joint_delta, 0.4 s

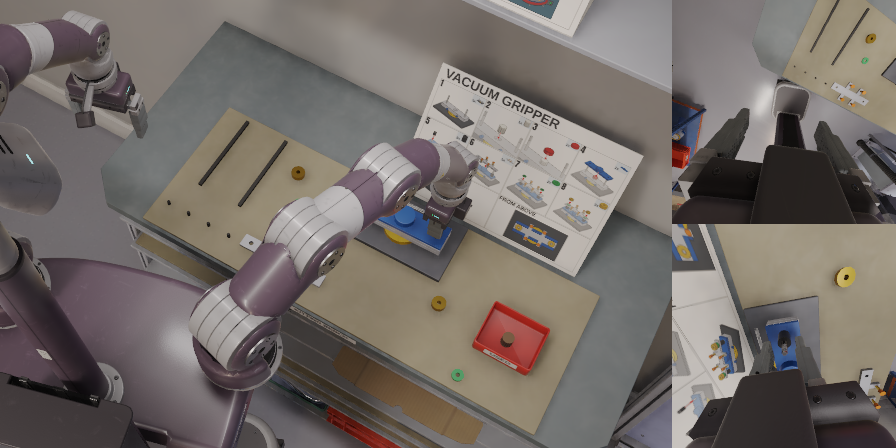R joints 31 62 24 53 -1 41 74, 495 -450 106, 0 -1 -100, -97 25 0, 32. L joints -8 1 28 102 0 49 7, 396 142 370, 0 0 -100, 0 -100 0, 94. Torso joints 920. Base. Camera -349 -407 1627, 46 9 -88, 25 -97 3

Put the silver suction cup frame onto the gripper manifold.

R465358561626499457536508 L501500500500500500499500
